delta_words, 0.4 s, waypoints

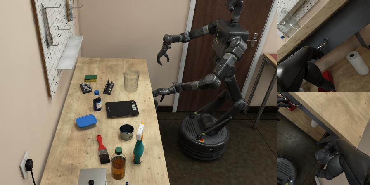R 295 1044 2055, 43 90 2, -90 43 -11, 53, tips 15 13 124, 21 80 126, 4 81 125, -12 81 121, -28 83 110. L 218 1237 1753, -47 88 -2, 88 47 4, 92, tips 15 8 124, 21 -101 125, 4 -98 126, -13 -102 122, -28 -101 104. Base. Camera 1242, 3 56 83, 100 -5 0

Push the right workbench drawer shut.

R right 0 tipaway 0 open 1t500500500i500501499m500500500r500500500 L left 16 up 8 near 6 tipleft 1 open 4t500501500i500499500m498484496r500500500l500500500 B500500500
